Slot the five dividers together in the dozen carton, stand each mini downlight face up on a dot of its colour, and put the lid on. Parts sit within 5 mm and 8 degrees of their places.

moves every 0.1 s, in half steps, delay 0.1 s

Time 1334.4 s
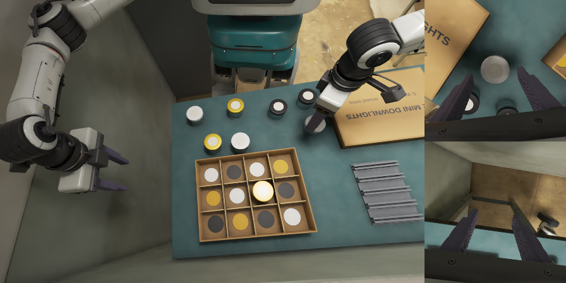C566 R416625279500600500491500600063e398566351 L555639320500600500436500423080e627551328

L498506500500500500500
hold
hold
L506484496
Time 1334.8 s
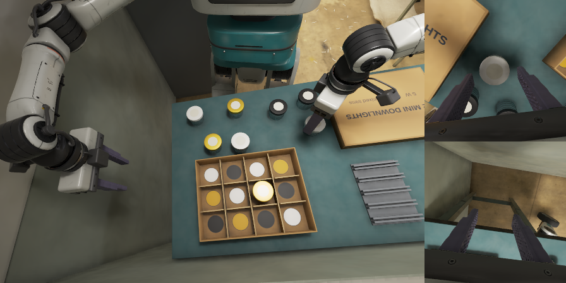C566 R416625279500600500491500600063e398566352 L555641320500600500436500423080e626552327

L512466490e514486520
L518446486
L524430482
L530414475
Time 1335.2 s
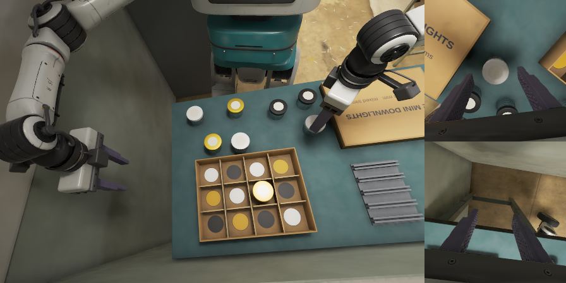C566 R416625279500600500491500600063e398566352 L558632317500600500436500423080e629550331

L532406473
L528412476
L524424480e508482520
L520444484
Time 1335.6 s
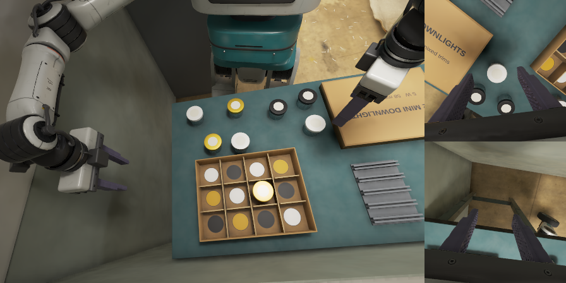C566 R416625279500600500491500600063e398566352 L564613312500600500436500423080e634548338

L514464490
L506484494
hold
L500500500
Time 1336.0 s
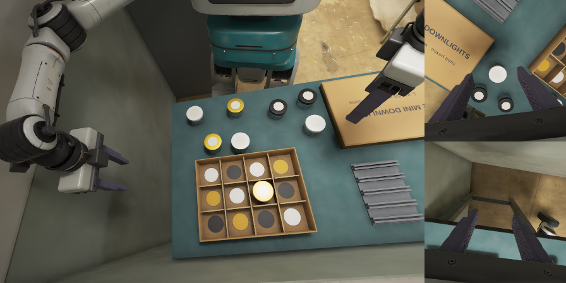C566 R416625279500600500491500600063e398566352 L566606310500600500436500423080e635546340

hold
L498502500
L492514504
L486532510
L480554518
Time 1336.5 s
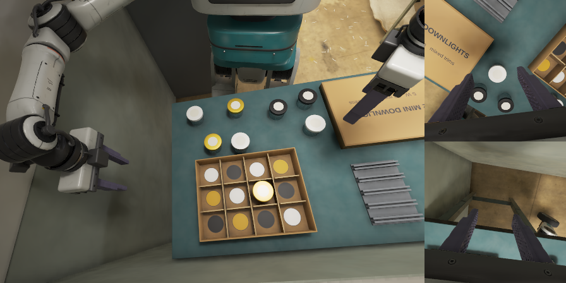C566 R416625279500600500491500600063e398566352 L565608311500600500436500423080e634546340

L472570526
L466584529e482504472
L464592529e475504464
L470586525e475510464
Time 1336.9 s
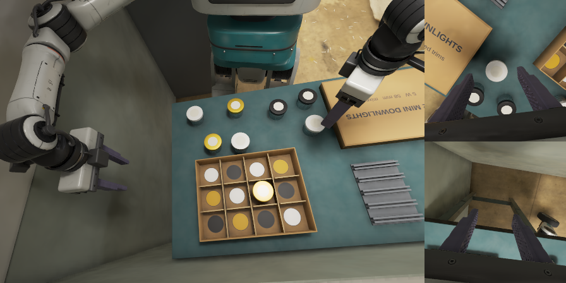C566 R416625279500600500491500600063e398566351 L559624316501600500436501423080e632547335

L480574518e481514470
L488556510
L494538506
L498520502
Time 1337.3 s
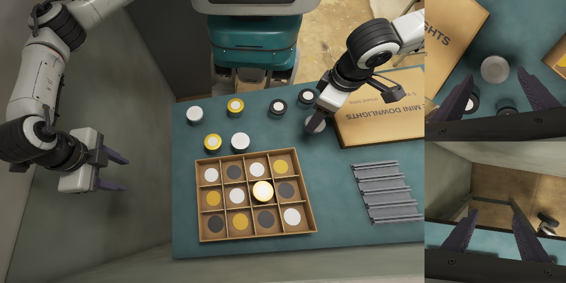C566 R416625279500600500491500600063e398566351 L555639320501600500436501423080e626550328

hold
hold
hold
hold
L504484496
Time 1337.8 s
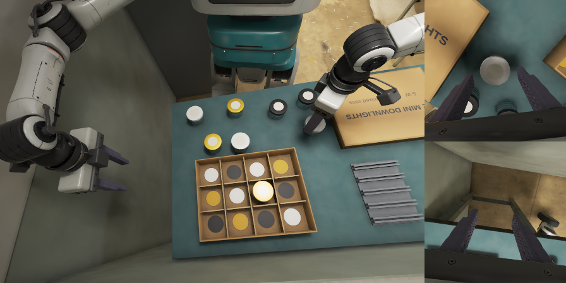C566 R416625279500600500491500600063e398566351 L555641320500600500436500423080e626551327

L510466490
L518448484
L524430480
L530414475
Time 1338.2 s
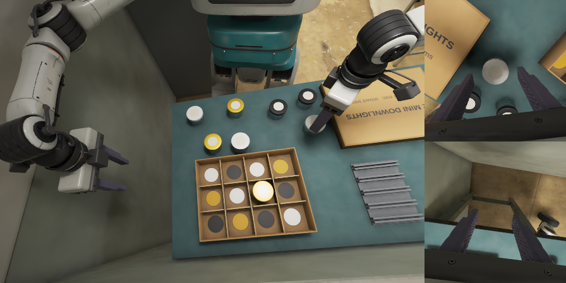C566 R416625279500600500491500600063e398566352 L558632317500600500436500423080e629550331

L532406473e525484538
L530412477e515480530
L526424480
L518444484
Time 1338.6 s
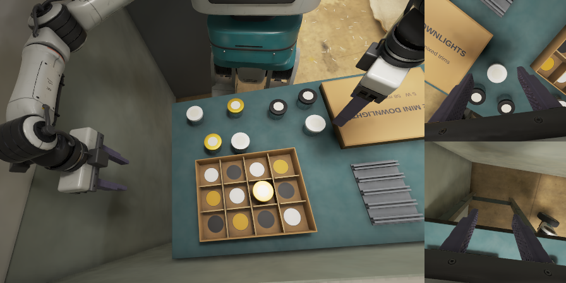C566 R416625279500600500491500600063e398566352 L564613312500600500436500423080e634547339

L512464490
L506482494
hold
hold
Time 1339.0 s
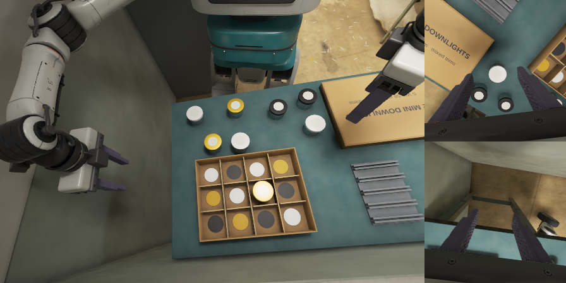C566 R416625279500600500491500600063e398566352 L566605310500600500436500423080e635546340

hold
hold
L494516506
L486534512
L478554518
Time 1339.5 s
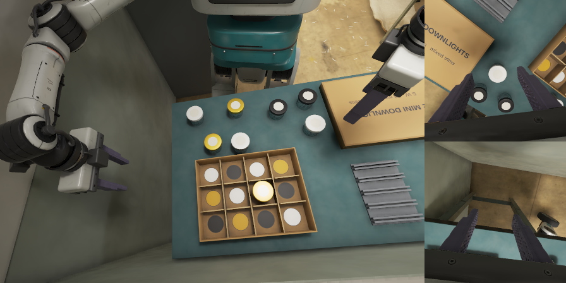C566 R416625279500600500491500600063e398566352 L565608311500600500436500423080e635546340

L470570525
L466584529e484504472
L466590529e477504466
L472586524e473510464
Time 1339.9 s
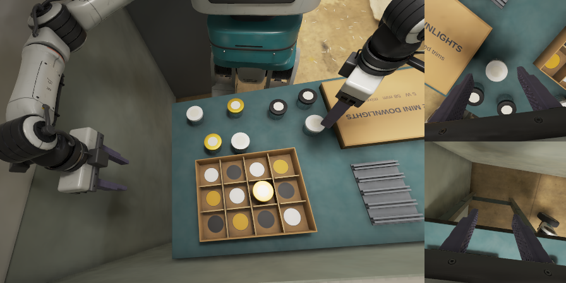C566 R416625279500600500491500600063e398566351 L559624316501600500436501423080e632547335

L478574518
L486556510
L494538504
L500520502
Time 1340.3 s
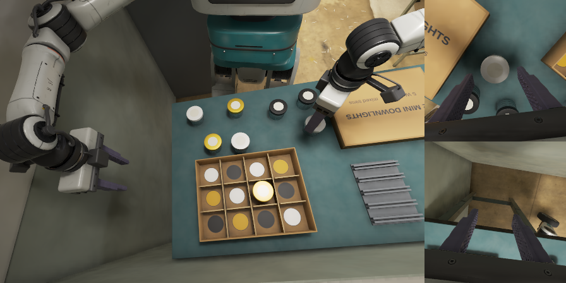C566 R416625279500600500491500600063e398566351 L555639320501600500436501423080e626549328

L500506500
hold
hold
L504484494
L510466490
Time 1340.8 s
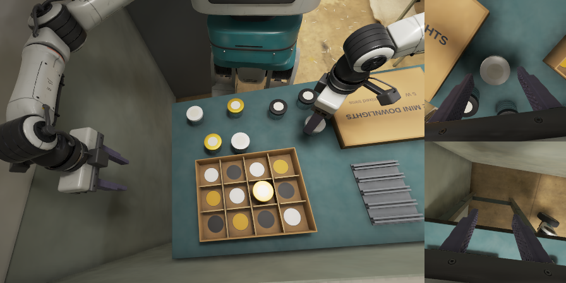C566 R416625279500600500491500600063e398566352 L555641320500600500436500423080e626551327

L518446486
L526430482
L530414475e529482542
L532406473
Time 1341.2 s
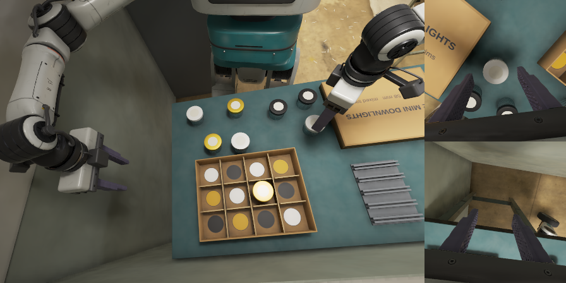C566 R416625279500600500491500600063e398566352 L559630317500600500436500423080e631549333

L528412476
L526426480
L520446484
L512464490
